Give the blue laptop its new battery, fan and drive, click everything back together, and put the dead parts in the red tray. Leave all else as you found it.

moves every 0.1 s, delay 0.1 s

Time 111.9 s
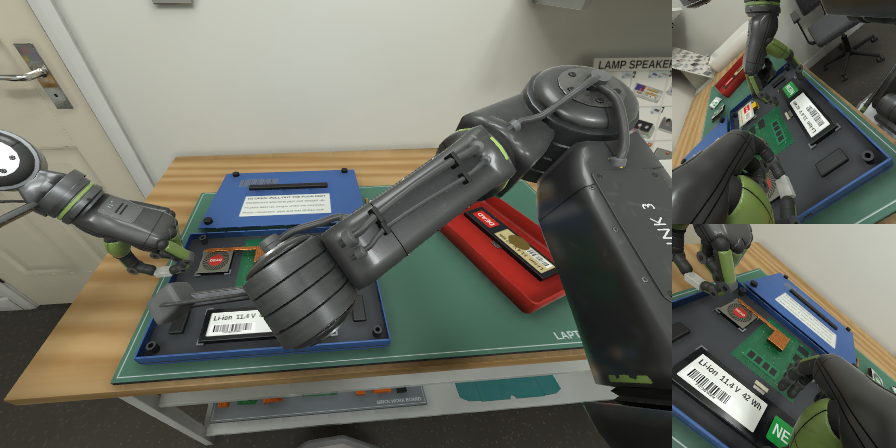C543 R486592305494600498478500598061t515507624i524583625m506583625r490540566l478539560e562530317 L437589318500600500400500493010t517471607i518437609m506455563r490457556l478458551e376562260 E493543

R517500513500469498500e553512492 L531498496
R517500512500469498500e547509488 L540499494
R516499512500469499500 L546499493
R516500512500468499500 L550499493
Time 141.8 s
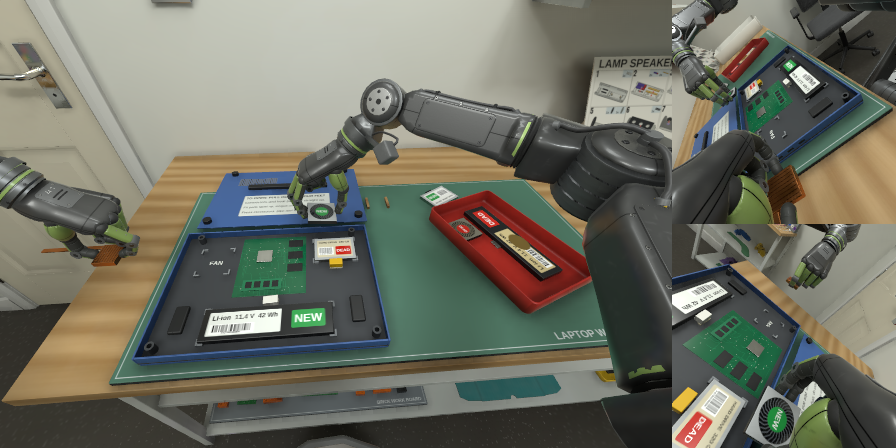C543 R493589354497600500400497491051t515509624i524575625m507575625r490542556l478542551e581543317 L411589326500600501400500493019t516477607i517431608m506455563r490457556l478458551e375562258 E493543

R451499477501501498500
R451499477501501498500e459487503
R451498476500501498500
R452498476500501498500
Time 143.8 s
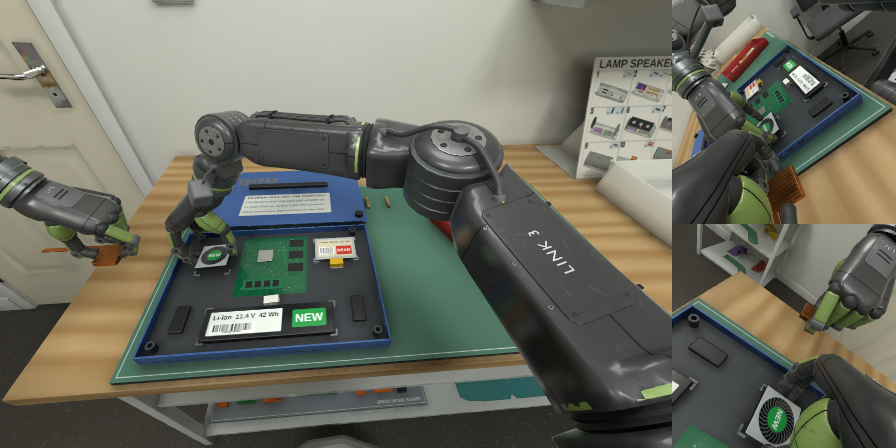C543 R447597333515599493401514492051t515509624i524575625m507575625r490542556l478542551e536543317 L411589326500600501400500493019t516477607i517431608m506455563r490457556l478458551e375562258 E493543

R499502499e495506500
R498500499
R500499499500500505500
R503500500499500509500
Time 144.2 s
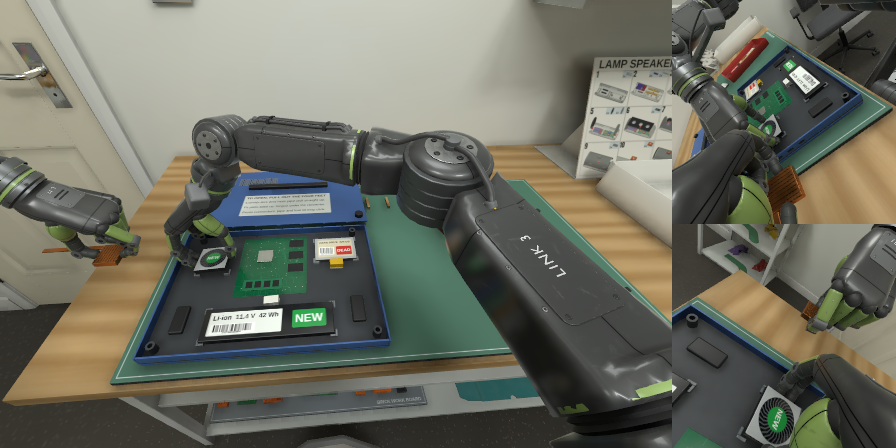C543 R446598333515599492401515492051t515509624i524575625m507575625r490542556l478542551e535545317 L411589326500600501400500493019t516477607i517431608m506455563r490457556l478458551e375562258 E493543

R503500501499500507500
R502500502
R501501500504500501500
R501502498507500501500
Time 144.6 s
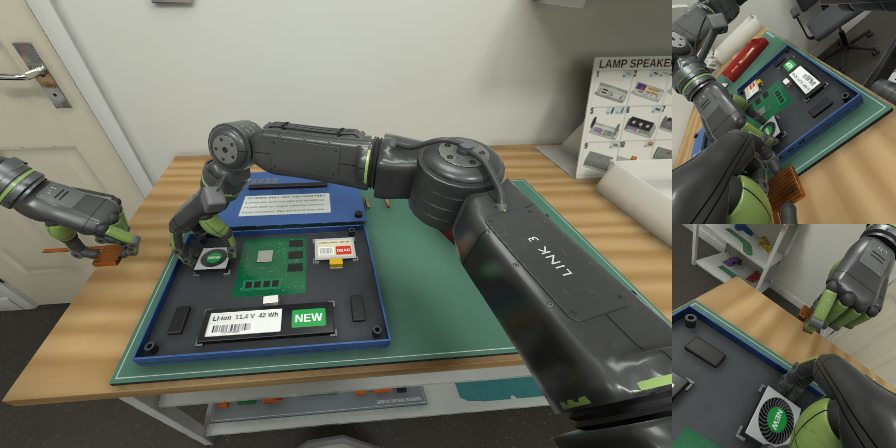C543 R446599333507599491400506492051t515509624i524575625m507575625r490542556l478542551e539548319 L411589326500600501400500493019t516477607i517431608m506455563r490457556l478458551e375562258 E493543

R502502498506500500500t501516499m499495500r499501500
R502502498504500500500
Re502503500
hold
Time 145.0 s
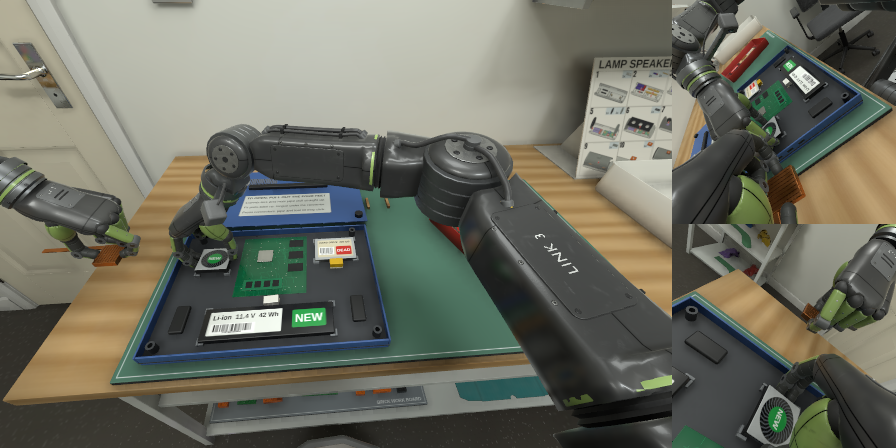C543 R446599333506600500400506493051t515509624i524575625m506576626r490543556l478542551e541546319 L411589326500600501400500493019t516477607i517431608m506455563r490457556l478458551e375562258 E493543

hold
hold
R502498499
R502495499
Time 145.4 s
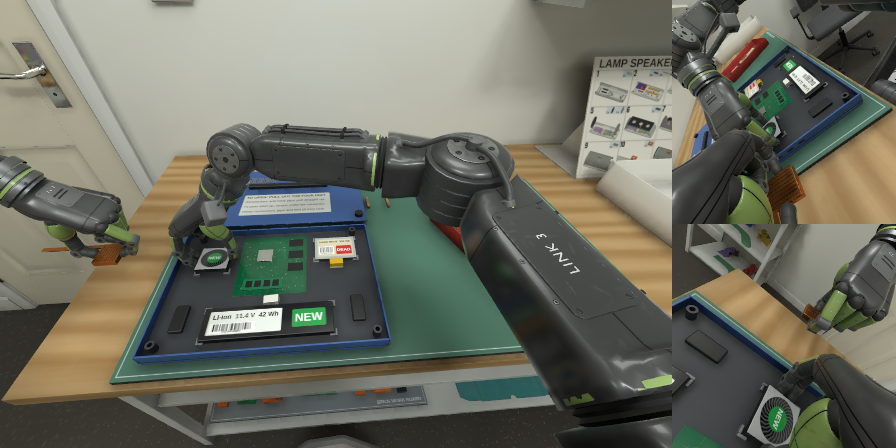C543 R447599333505600500400505493051t515509624i524576625m506576626r489543556l478542551e542546319 L411588326500600501400500493019t516477607i517431608m506455563r490457556l478458551e375561258 E493543

R501493499
R501492498i499492499m500493498
hold
R501497499
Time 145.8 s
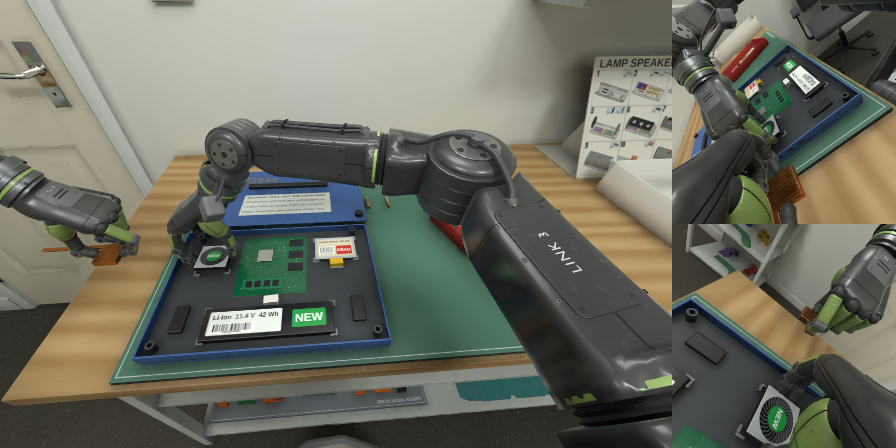C543 R447597333506600500400506493051t515510624i524576625m506576626r489543556l478542551e542545319 L411588326500600501400500493019t516477607i517431608m506455563r490457556l478458551e375561258 E493543

hold
hold
R501499499500500497500
R501499498499500495500
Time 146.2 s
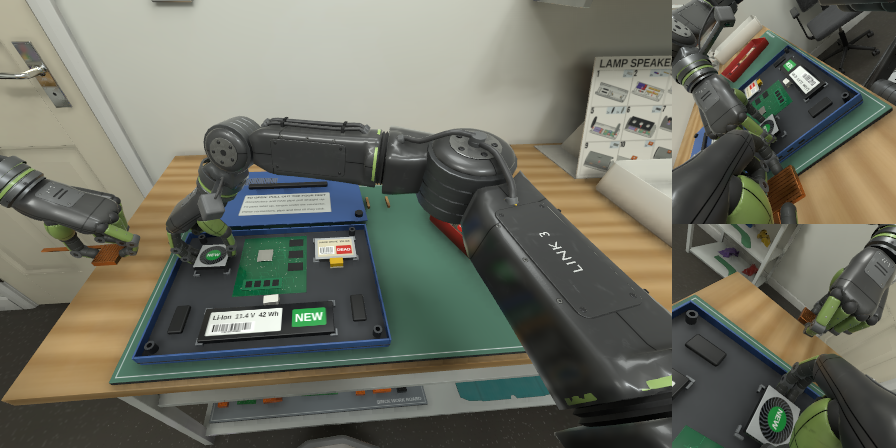C543 R447596333506600500400506493051t515509624i524576625m506576626r489543556l478542551e542545319 L411588326500600501400500493019t516477607i517431608m506455563r490457556l478458551e375561258 E493543

R500499498499499495500
R501499499499499495500
R501500499
R501502500500500499500
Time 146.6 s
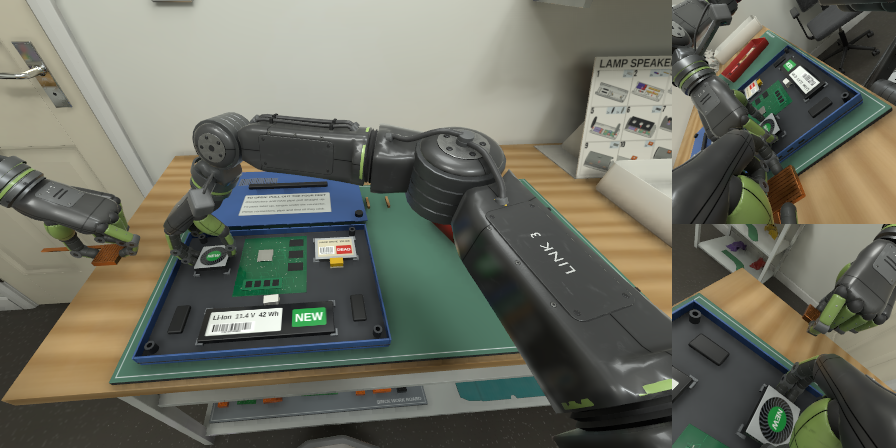C543 R447597333514599499401513492051t515509624i524576625m506576626r489543556l478542551e537544318 L411588326500600501400500493019t516477607i517431608m506455563r490457556l478458551e375561258 E493543

R499502499
R498501499
R500500499500500505500
R503500499499500509500
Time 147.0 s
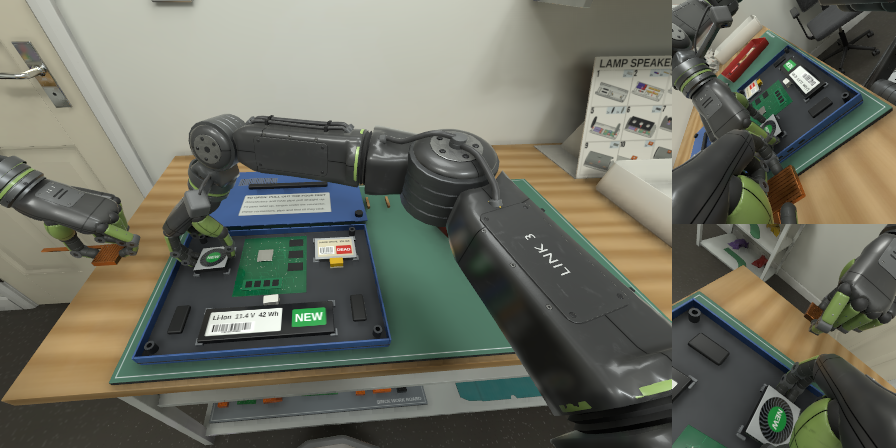C543 R446598333515599498401514492051t515509624i524576625m506576626r489543556l478542551e536545317 L411588326500600501400500493019t516477607i517431608m506455563r490457556l478458551e375561258 E493543

R503500501499500507500t499515499
R502501503501500502500t500513498i499492499m500492498
R502503502504500501500
R502504499507500501500
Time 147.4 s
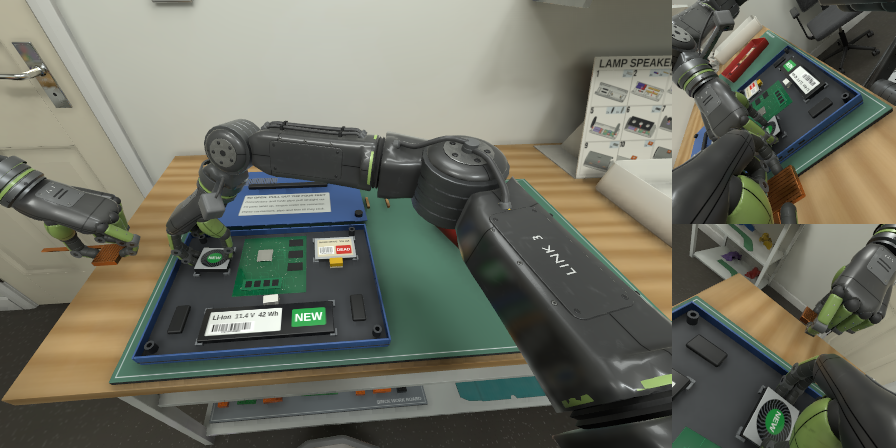C543 R446598333506600498401506492044t515515624i524573625m506573625r489543556l478542551e540547319 L411588326500600501400500493019t516477607i517431608m506455563r490457556l478458551e375561258 E493543

R503503498507500501500
R503504498504500500500
hold
hold
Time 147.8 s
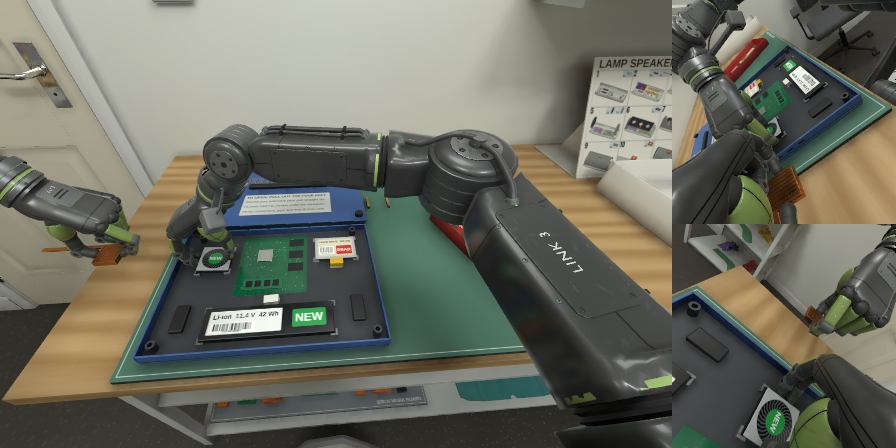C543 R446598333505600507400506492043t515514624i524573625m506573625r489543556l478542551e542546319 L411588326500600501400500493019t516477607i517431608m506455563r490457556l478458551e375562259 E493543

R503500499
R503497499
R503495500t502513499
R503493499e501493499
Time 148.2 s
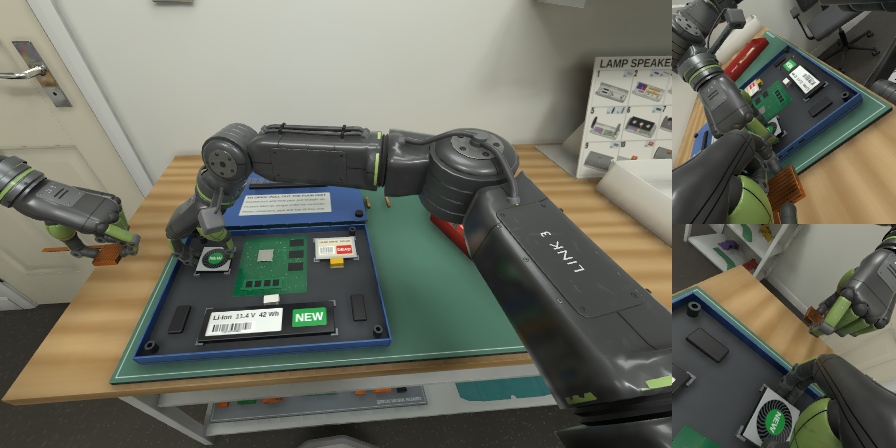C543 R447598333505600506400506492043t515514624i523573625m506573625r489543556l478542551e542545319 L412588326500600501400501493019t516477607i517431608m506455563r490457556l478458551e376562258 E493543

Re500493499
hold
hold
hold
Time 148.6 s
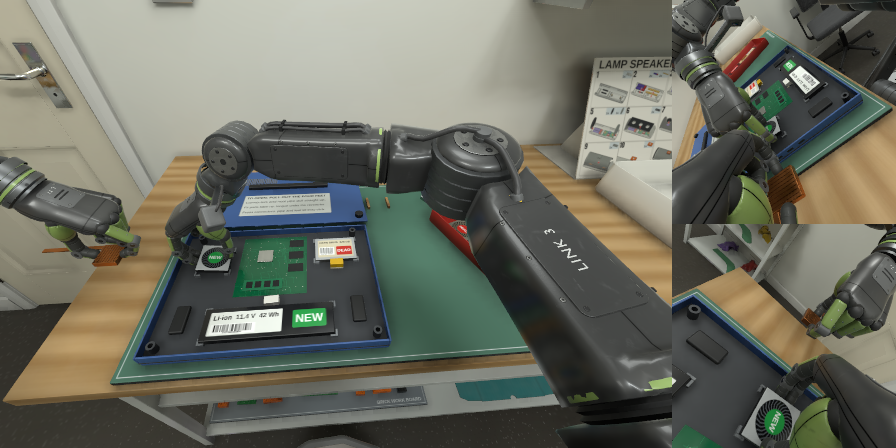C543 R447597333505600507400505492043t516515624i524573625m506572625r489543556l478542551e543544319 L412589326500600501400500493019t516477607i517431608m506455563r490457556l478458551e375562258 E493543

R501498500499500497500
R500498500497499495500
R500498500496499494500
R500499500495499494500
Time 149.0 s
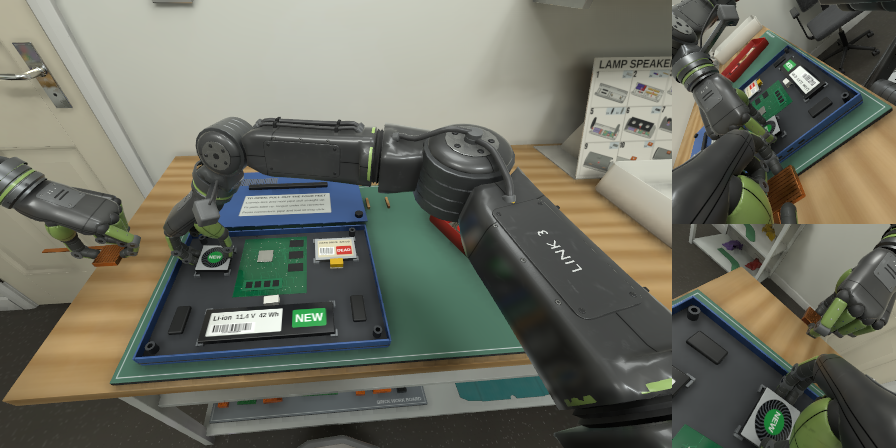C543 R446597333510599503401510491043t516514624i523573625m506572625r489543556l478542551e540544318 L411589326500600501400500493019t516477607i517431608m506455563r490457556l478458551e375562258 E493543

R500499500496499494500t499513498m500494499
R499498500496500494500
R499498500496500494500
R499499499497500495500
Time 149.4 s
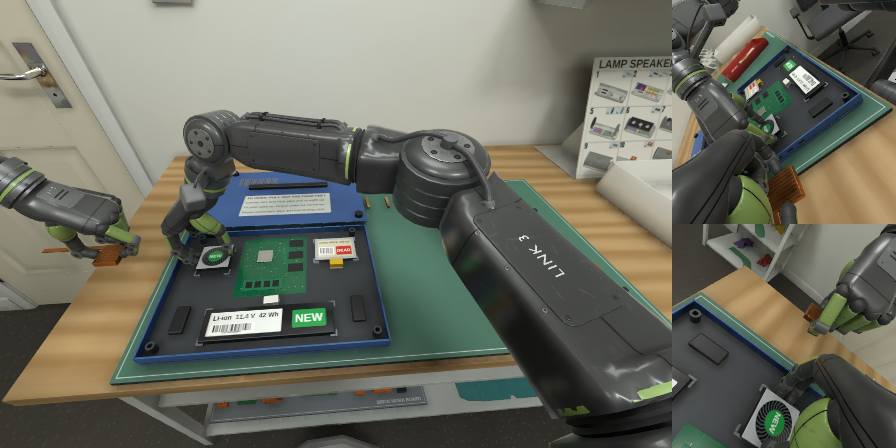C543 R446597333519598497402518490043t515514624i524572625m507572625r489543556l478542551e533544317 L411589326500600501400500493019t516477607i517431608m506455563r490457556l478458551e375562258 E493543

R500501499498500497500
R501503499t502514498i500494499
R500502499
R498500499
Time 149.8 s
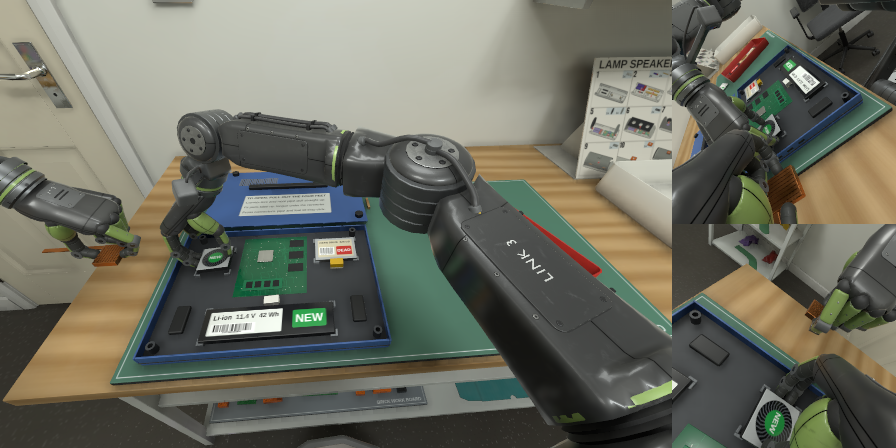C543 R446598333523597494403522489043t515514624i524572625m507572625r489543556l478542551e529545315 L411589326500600501400500493019t516477607i517431608m506455563r490457556l478458551e375562258 E493543

R500499499500499505500
R503500499500499509500
R503500501500500507500
R502500502
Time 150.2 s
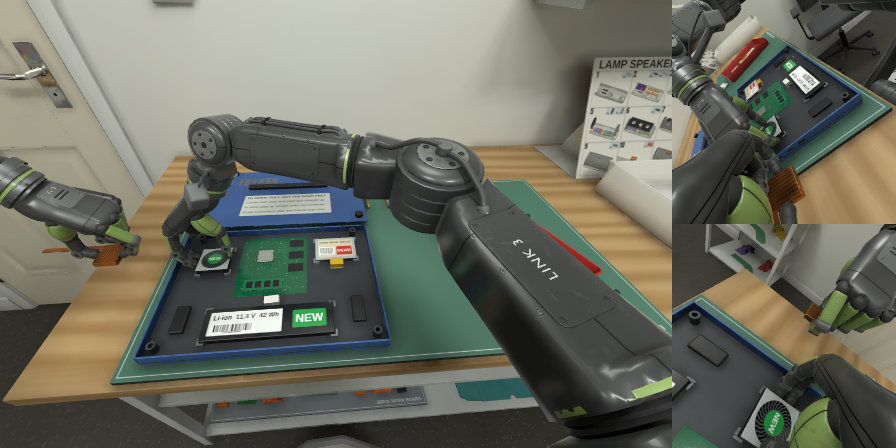C543 R446598333515599494402514488043t516513624i524572625m507571625r489543556l478542551e533547317 L411589326500600501400500493019t516477607i517431608m506455563r490457556l478458551e375562258 E493543

R501500501503500501500
R501501499507500501500
R502502498507500501500
R502502498
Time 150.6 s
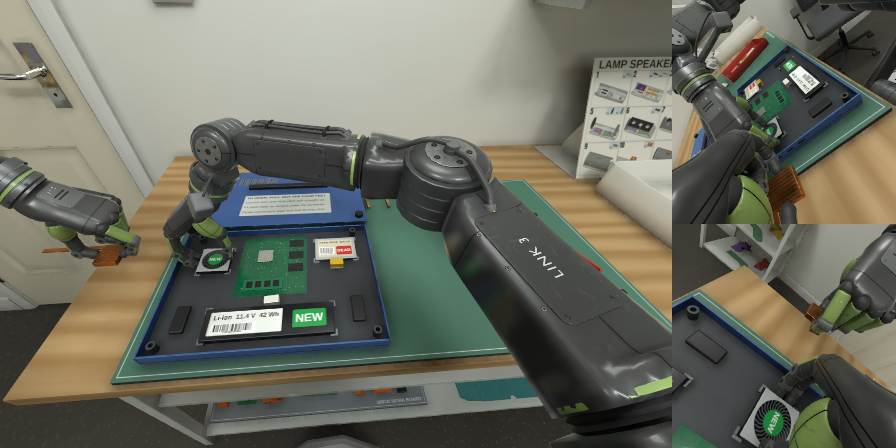C543 R445599334513599500401513489043t517513624i524572625m507571625r489543556l478542551e535547318 L411589326500600501400500493019t516477607i517431608m506455563r490457556l478458551e375562258 E493543

R502502499501500500500
R502502499
hold
hold
R501499499500500500500
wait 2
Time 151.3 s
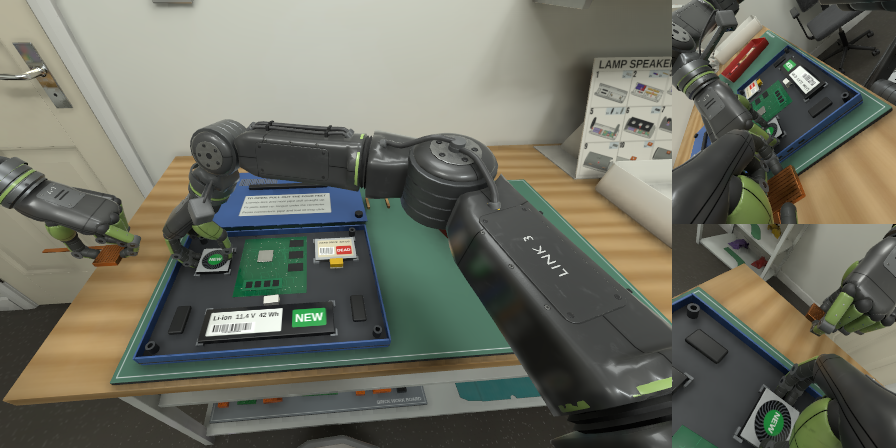C543 R445599333512599502401512490043t516513624i524572625m507571625r489543556l478542551e536546318 L411589326500600501400500493019t516477607i517431608m506455563r490457556l478458551e375562258 E493543

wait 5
Rt500510499i499496499m499496499
Rt500503500i500499500m500499500
Rt500499500i500501500m500501500
Rt500497500i500504500m500504500
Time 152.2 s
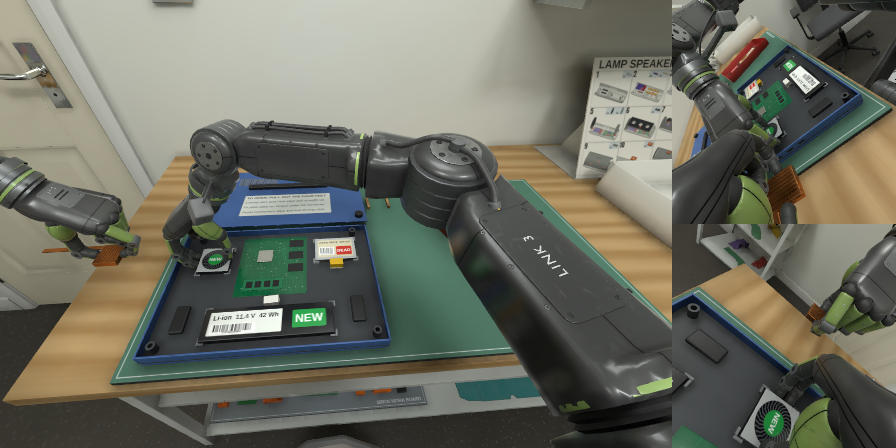C543 R445599333512599502401513490044t516513625i524572625m506571625r489543556l478542551e536546318 L411589326500600501400500493019t516477607i517431608m506455563r490457556l478458551e375562258 E493543

Rt500495500i500507500m500507500
Rt499488500i500517500m500514500r500498503l500499501
R501499499t499489499i500518499r500498506l501498505
Rt499496499i500517499m500510500r500499504l500499504
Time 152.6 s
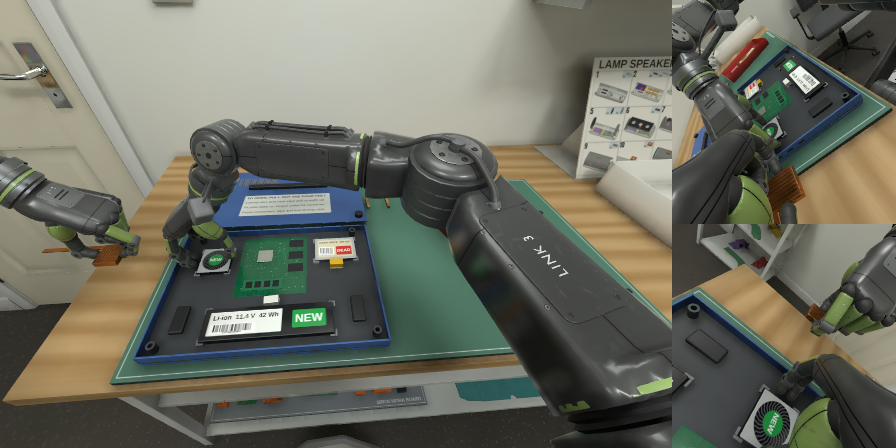C543 R445599333512599502401512490062t516505625i524581625m507582625r490541558l478541551e536546318 L411589326500600501400500493019t516477607i517431608m506455563r490457556l478458551e375562258 E493543

Rt500504500i500512499m500507500r500500503l501499506
Rm500507500r500500502
Ri499504500m500507500l501499504
Ri499502500m499507500r500500502l500500502
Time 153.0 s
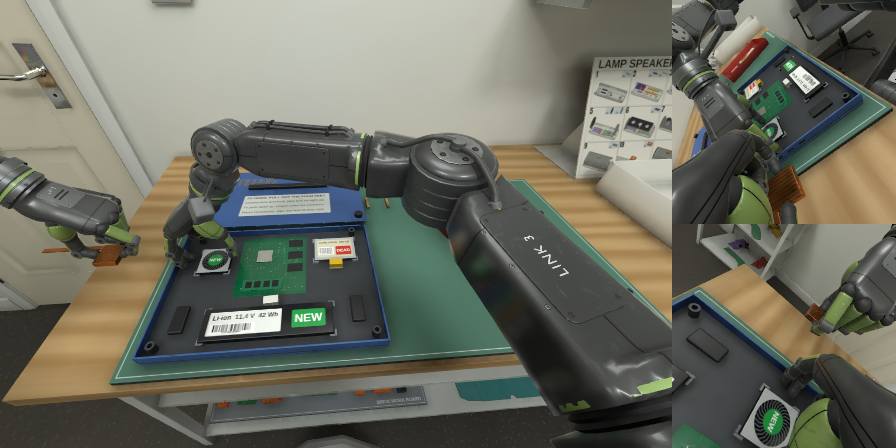C543 R446599333512599502401512490068t515505624i524592624m507584625r490541562l479539557e536546318 L411589326500600501400500493019t516477607i517431608m506455563r490457556l478458551e375562258 E493543

R499499499i500500501m499508500r500500502 Lt501491496
R500494499501500499500i500499501r500500502
R502488498i500498501r500500502 L502499500
R511481495i500496500 L508498501
R524479493i500496500m501497500 L517498502
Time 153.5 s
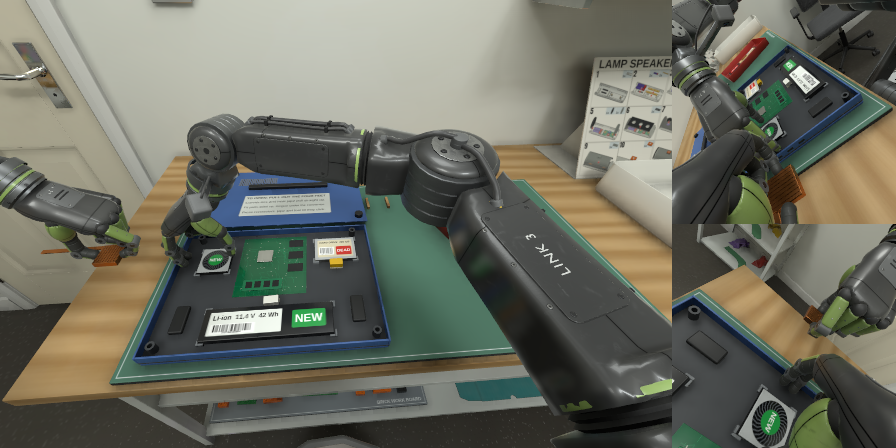C543 R446596333513599503401513490070t515506624i523592626m506591625r490541565l478539559e537545318 L411589326501600501400501493019t517477607i517431608m506455563r490457556l478458551e375562258 E493543

R538486490500500501500i500497500m501495500 L528498504
R546495486499501502500i500498500e550492505 L536498506
R550499485 L543498508
R550499485500501501500 L547498508
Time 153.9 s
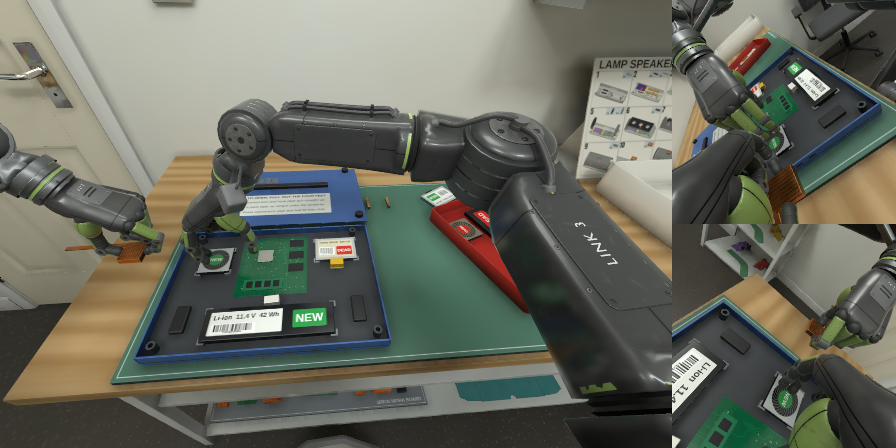C543 R460591329512599502401512490066t515506624i523587626m507588625r490541566l478539559e553540320 L422589328500600501400500493019t517477607i517431608m506455563r490457556l478458551e377563263 E493543

R549499485 L549499509
R549499485499500501500 L549499509e515499525
R549500485499500501500 L549498509
R549500485499501501500e549503485 L549498509
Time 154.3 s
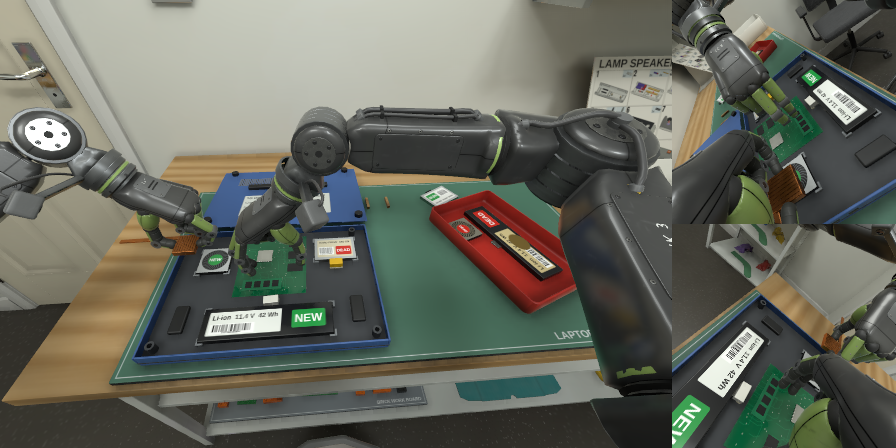C543 R481591323510600502401510491066t515506624i523587625m507587625r490541566l478539559e576540317 L443589332500600500400500493019t517477607i517431608m506455563r490457556l478458551e383563273 E493543

R549499485499501501500e548502481 L549501508
R549499486e548503477 L545504508
R549499486500500501500 L535513506
R547500485499500501500 L523520504
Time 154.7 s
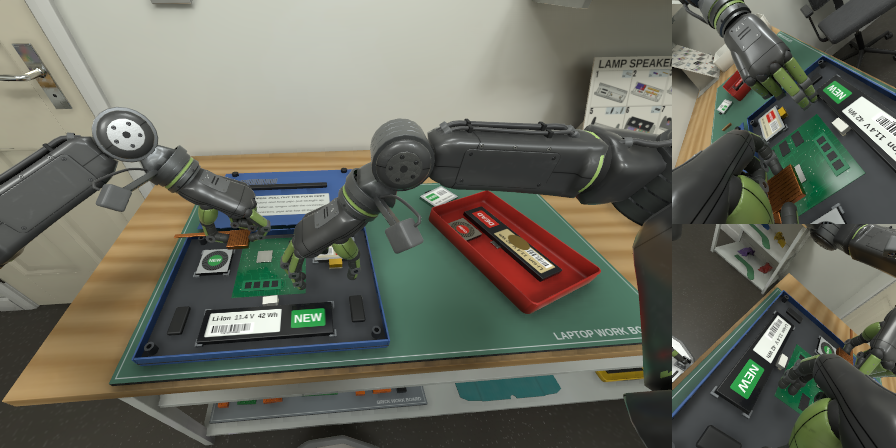C543 R500591317508600502401508492066t515506624i523587625m507587625r490541566l478539559e598542309 L461589336500600501400500493019t517477607i517431608m506455563r490457556l478458551e392564285 E493543

R541500487 L511519501
R533499489500501500500 L503513500
R524499492500501500500 L499507499
R515499495 L499501499
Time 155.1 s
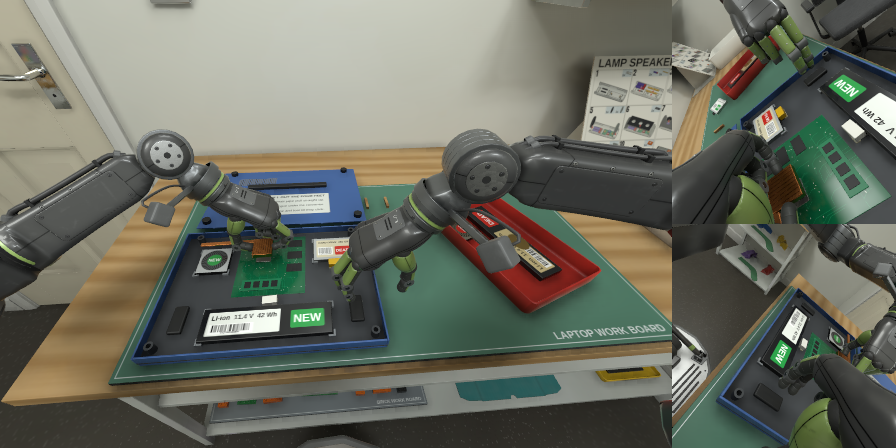C543 R521591311506600502400506493066t515506624i523587625m507587625r490541566l478539559e614545296 L470598338500600501400500493019t517477607i517431608m506455563r490457556l478458551e395568287 E493543

R507499498
hold
hold
hold
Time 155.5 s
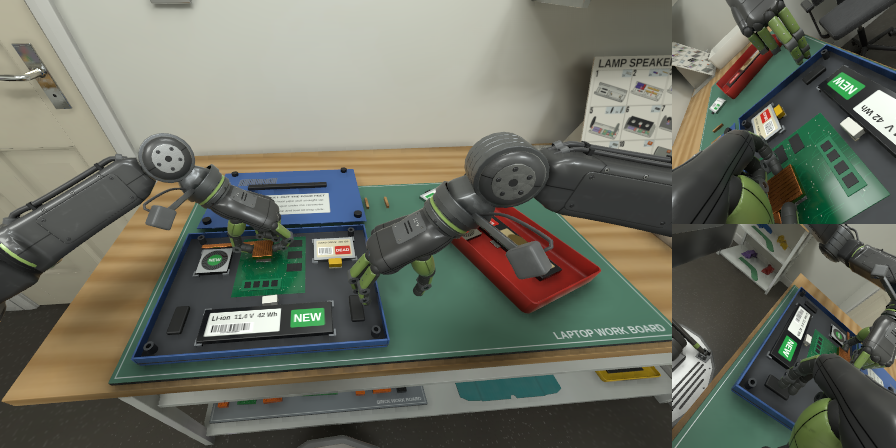C543 R525591310506600501400506493066t515506624i523587625m507587625r490541566l478539559e618547292 L470598338500600501400500493019t517477607i517431608m506455563r490457556l478458551e395568287 E493543

hold
hold
R499499499
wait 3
L500501499503500502500t500485494i503516492m500500501r500500501
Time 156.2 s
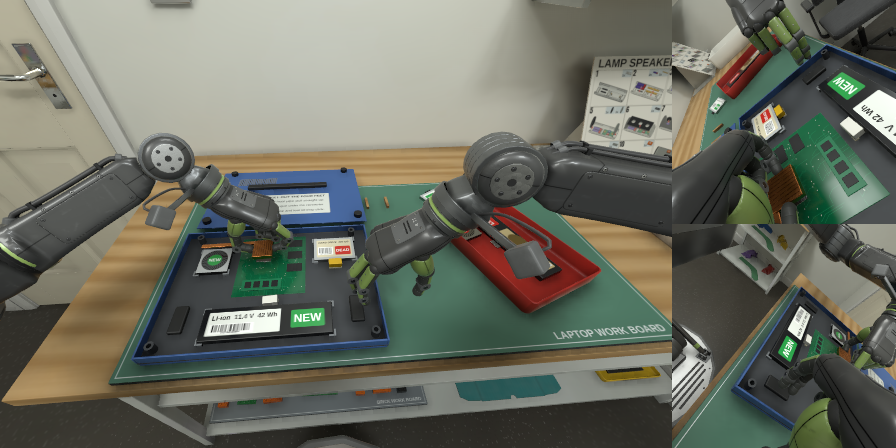C543 R525591310506600501400506493066t515506624i523587625m507587625r490541566l478539559e618546292 L470598338500600501400500493019t517477607i517431608m506455563r490457556l478458551e395568287 E493543

L499502498505500503500t501478490i504522487
L499504498t502477490i505523487
L499506499t502476489i502524486m500500499r500500499
L500509499
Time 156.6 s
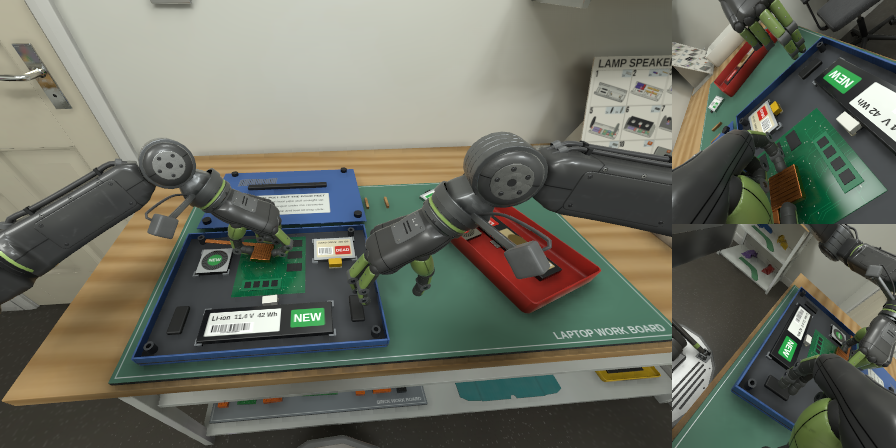C543 R525591310506600501400506493066t515506624i523587625m507587625r490541566l478539559e618546293 L469600338498600505400498493019t516477607i520431608m506455564r490457557l478458551e394568286 E493543

L500511499500501500500
L499513498500502500500
L499517498499502501500
L499518498499502501500
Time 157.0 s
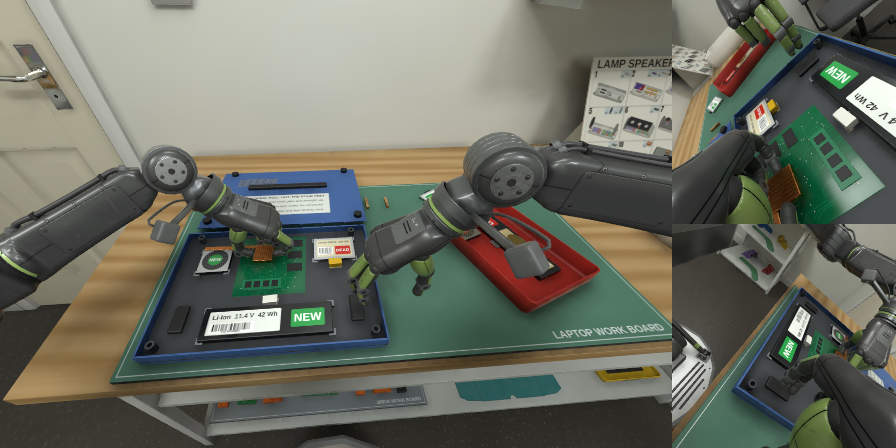C543 R525591310506600501400506493066t515506624i523587625m507587625r490541566l478539559e618547293 L469602338499600507400499494019t516477606i517431608m506455563r490457556l478458551e394570286 E493543

L499515498
L500510498498500501500t503476491i504524488
L500504499498499501500
L500500498498498501500
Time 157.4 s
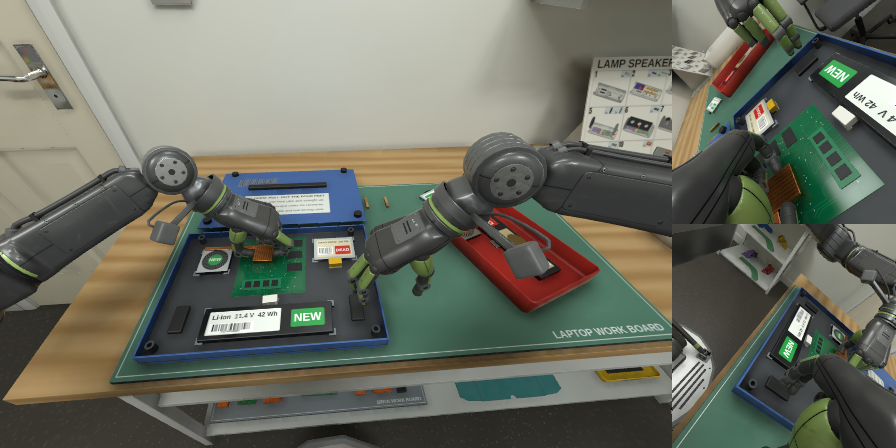C543 R525591310506600501400506493066t515506624i523587625m507587625r490541566l478539559e618547293 L469602338499600507400499494019t517477606i519431607m506455563r490457556l478458551e394570286 E493543

L501498498
L501497497
hold
L500498497
hold
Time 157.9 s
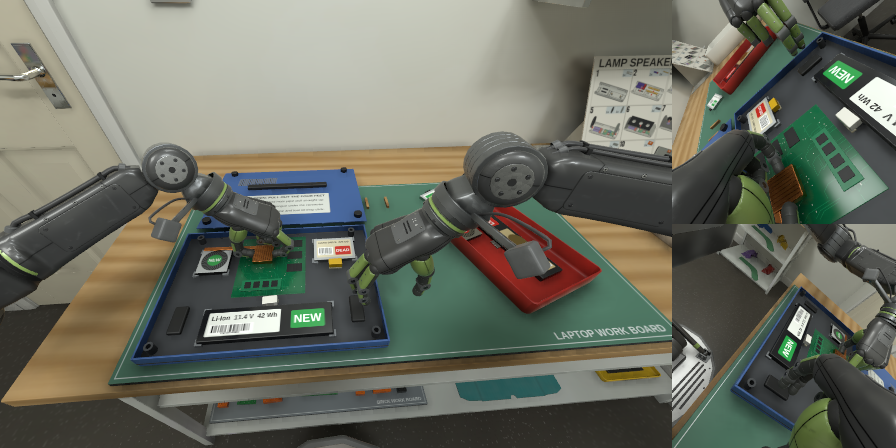C543 R525591309506600501400506493066t515506624i523587625m507587625r490541566l478539559e618546292 L469602338498600505400498493019t517477607i520431608m506455563r490457556l478458551e395569286 E493543

L500498499500500500500
hold
hold
hold
L500499499500500500500
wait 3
Rt500498500i500502500m500501500
Rt500489500i500511500m500511500 Lt501488496i500512495
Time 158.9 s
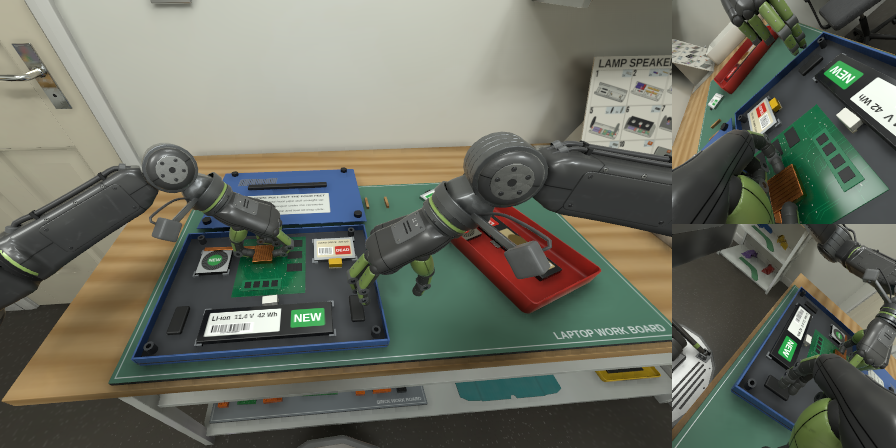C543 R525591310506600501400506493066t515506624i523587625m507587625r490541566l478539559e618546292 L469602338498600505400498492019t517477607i520432608m506455563r490457556l478458551e395570286 E493543

Lt500501500i500500501
Lt500503500i500498500
L500498499t500505500i501495500
L500492498501501500500t498507500i499491499m500501503r500501502l500501502
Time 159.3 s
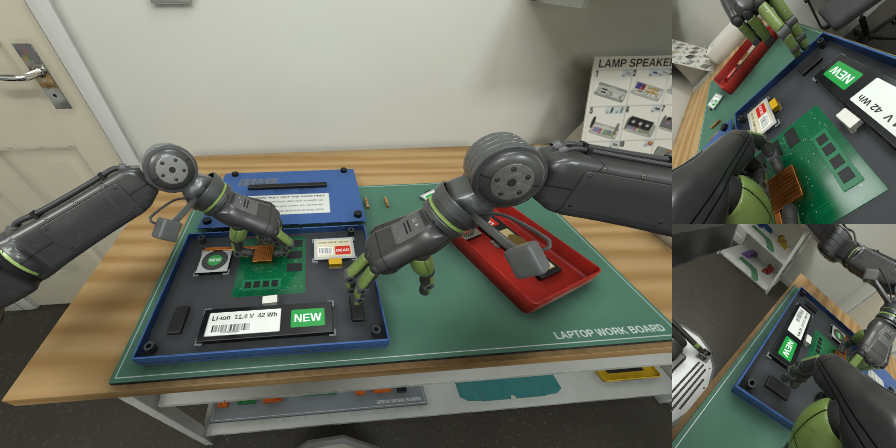C543 R525591310506600501400506493087t515496624i524598626m507598625r490541566l478539559e618546292 L469602338498600505400498492022t517480607i520430608m506455563r490457556l478458551e395570286 E493543

L501484498t498505499i497492499m500501506r500501504l501502503
L507478497t499501499i497496499r500503505l501502506
L516476496499500500500m500500506r500501506l500500504
L530483495498500500500i499501500m500500506r500500504l500500502
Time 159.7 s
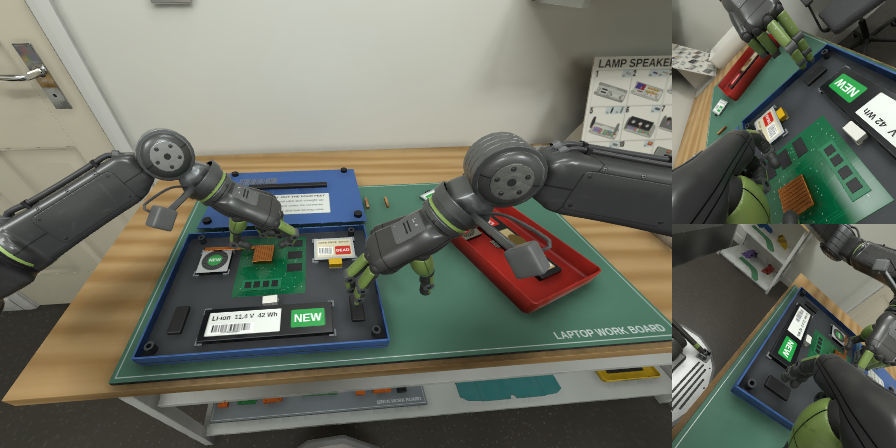C543 R525591310506600501400506493088t515495624i524598626m507598625r490541566l478539559e618546292 L472594337498600506400498493030t516484607i517422607m506456568r490459561l479460556e395567287 E493543

L542493493498500499500r500499503l500500502
L547499492498500499500r500500502
L547500492498500499500m500500501e528497519
L541501493r500501501l500500501
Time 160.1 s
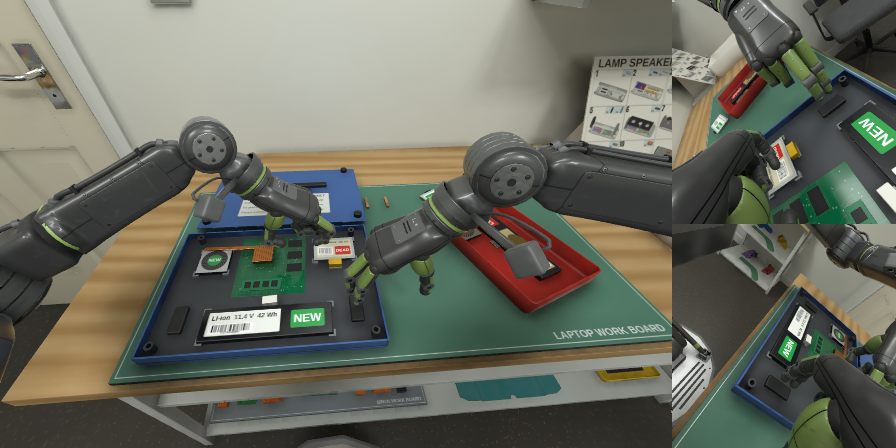C543 R525591310506600501400506493088t515495624i524598626m507598625r490541566l478539559e618546292 L490592334499600502400499493029t516483607i517423607m506456574r490459565l478460558e405566295 E493543

L533504494499500499500
L521507496r500500501
L510509498500500499500
L503505499l501501501
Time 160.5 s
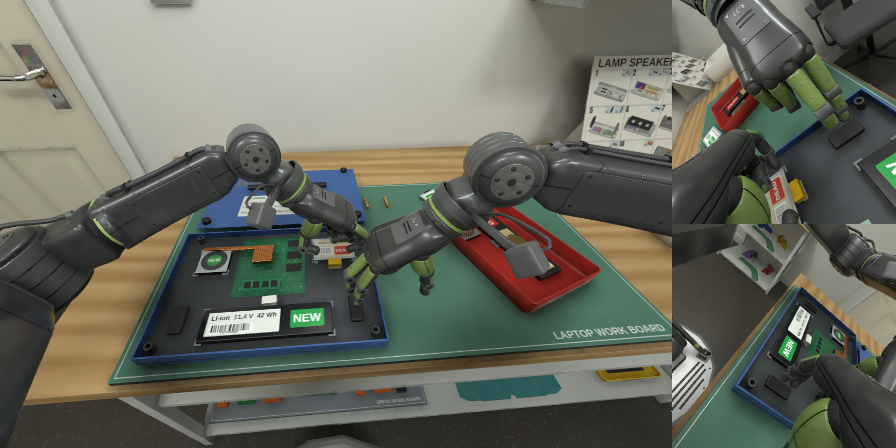C543 R524591310506600501400506493088t515495624i524598626m507598625r490541566l478539559e617546292 L502594333500600500400500493029t516483607i517423607m506456574r490460566l478460559e414566300 E493543

L500501498
hold
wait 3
L498499500
hold
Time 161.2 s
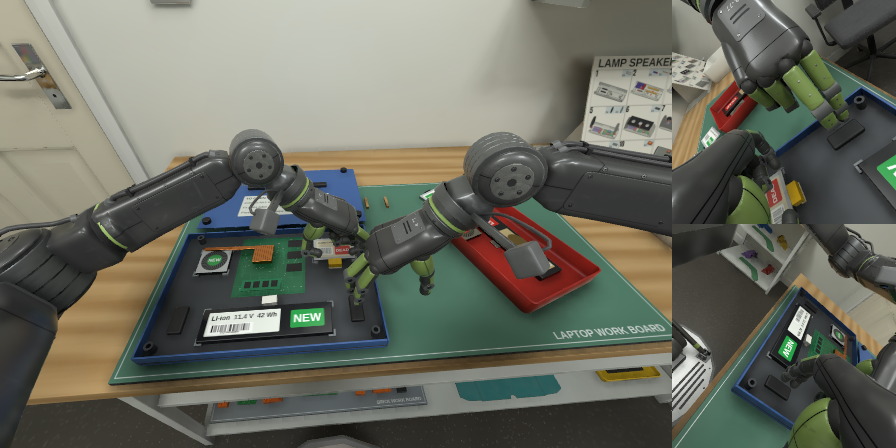C543 R525591310506600501400506493088t515495624i524598626m507598625r490541566l478539559e617546292 L503595332500600501400500493029t516483607i517423607m506456574r490459566l479461560e415567300 E493543

hold
hold
R499507499 L499505499t500498500i500502500
R498514499 L499511499t501490498i501509497m500500498r500500498l500500498
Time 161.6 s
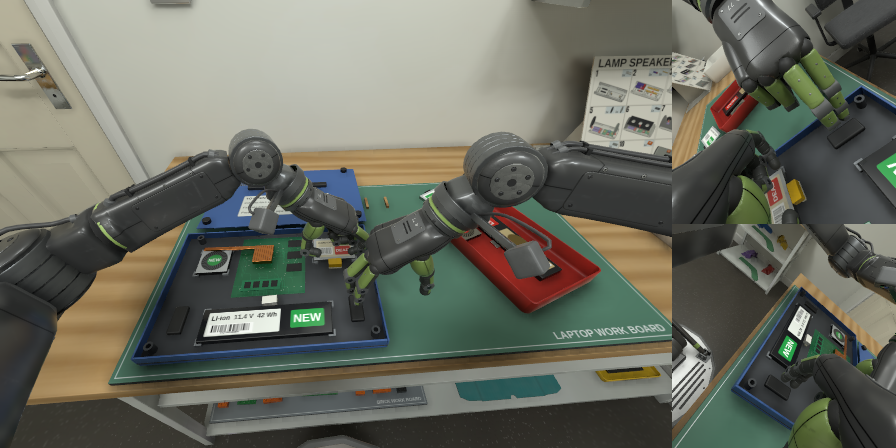C543 R525591310506600501400506493088t515495624i523598626m507598625r490541566l478539559e617546292 L503596333500600501400500493029t516483607i517423607m506456574r490459566l479461560e414567300 E493543

R499516499 L500513499t501496500i500503500m499500500r499500500l500500499
R499514499500500501500 L500511499t501490498i501510498m500500498r500500498l500499498
R500508499 L500506499t500502501i499499502m500500501r500500501l500500501
L499502499t500497499i501506499m500500499r500500499l501500500
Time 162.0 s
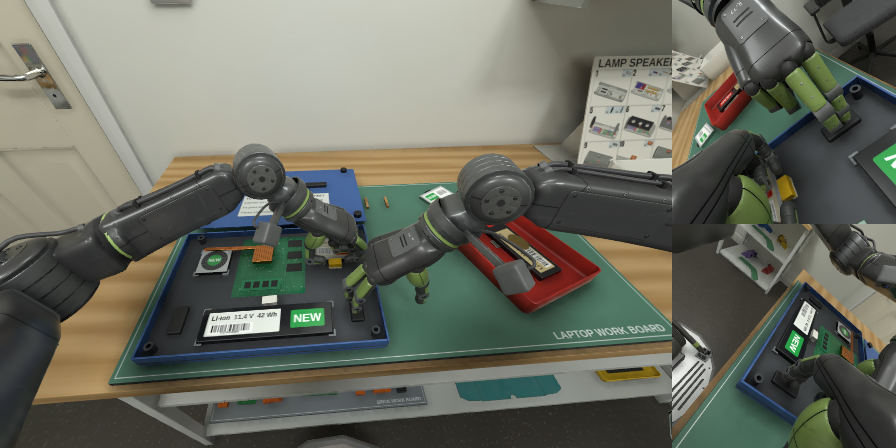C543 R524597310504600501400504493087t515495624i523598626m507597624r490541566l478539559e618549292 L503601333500600501400500493016t517475605i517432606m506456573r490460565l479461558e414570300 E493543

Lt500504501i499496501m500500502r500500501l500500501
Rm499501502 Lr500500501l500500501
Lt501497501i500504501
R500505499m499502502 Lt501496500i501504501
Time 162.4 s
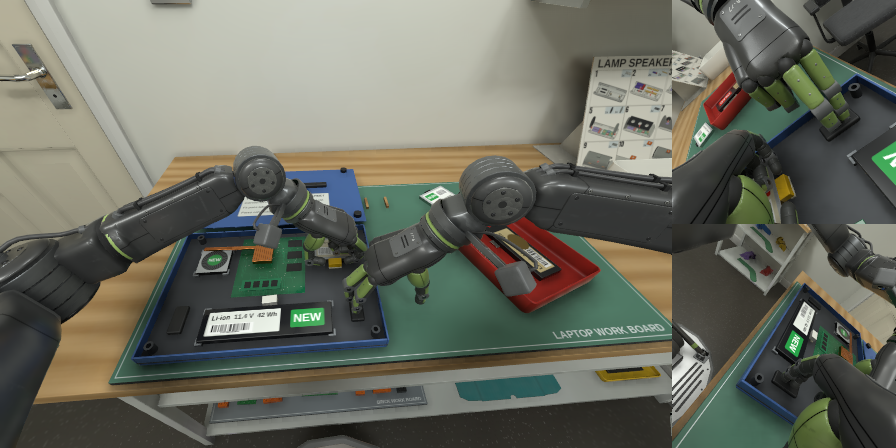C543 R524597310503600501400503493087t515495624i523598625m507597625r490541566l478539559e618550292 L503602333500600501400500493020t517477606i517429607m506456574r490460566l479461559e414570300 E493543

R500507499 Lt501496500i501505500
Lt500497500i500505500
L499499500i500505500
Rm499503502 Lt500498500i500499500
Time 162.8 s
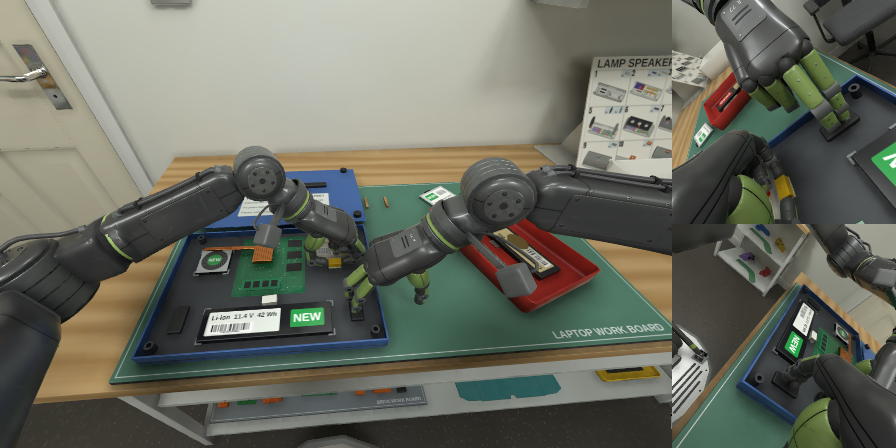C543 R524597310502600502400502493087t515495624i523598625m506597625r490541566l478539559e619550292 L503601333500600501400500493011t517472607i517435608m506456574r490460566l479461560e414570300 E493543

Rm499504502 Lt500498499i501504498m500500499
Lt501489495i503513493m500500497r500500497l500500498
Lt502481490i504521488l501500497
Lt502479489i504522486m500500497r500500497
Rm499505501 Lt502478488i504523486m500500497r500500497l501499497
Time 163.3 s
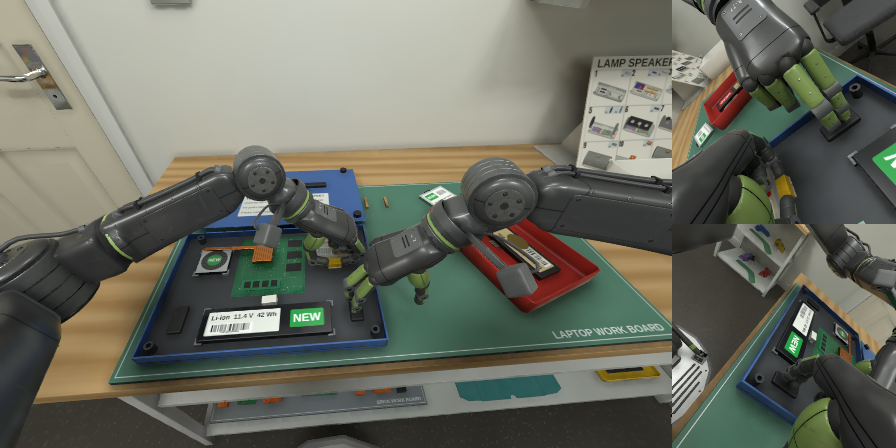C543 R524597310502600502400502493087t515495624i523598625m506597625r490541566l478539559e619550292 L503601333500600501400500493010t518471606i519436608m506456572r490460564l479461557e414570300 E493543

L499497500m500500497r500500497
L499495500t502478488m500500497r500500497l500500498
L499494500i505523485m500500497r500500497l500500498
Rm499506502 L500492500
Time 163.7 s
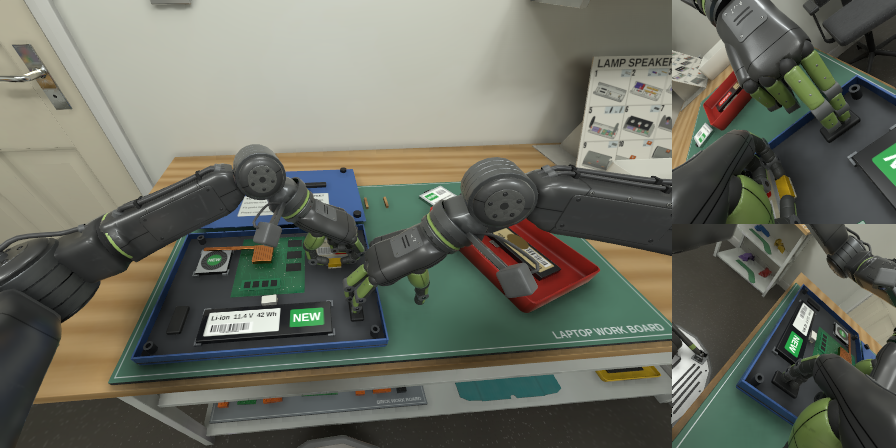C543 R524597310502600501400502493087t515495624i523598625m506597625r490541566l478539559e619550292 L503601333500600500400500493009t517470607i518436609m506456568r490460560l479460555e414570300 E493543

L500489500t503477486i505523484m500500497r500499497l500499498
L500493500
Rm499507501 L500493501
L500494501m500499498r499499499l500499499
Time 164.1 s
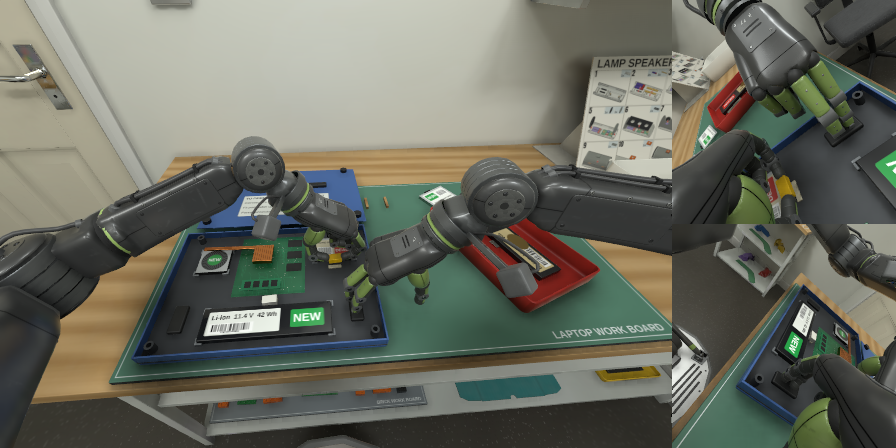C543 R524597310502600502400502494087t515495624i523598625m506597626r490541566l478539559e619550292 L503598333500600501400500493009t519471607i518437609m506456565r490459557l479459552e414568301 E493543

L499496500
Rm499507501
Rm499508501 Lr500499499
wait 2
Rm499508500
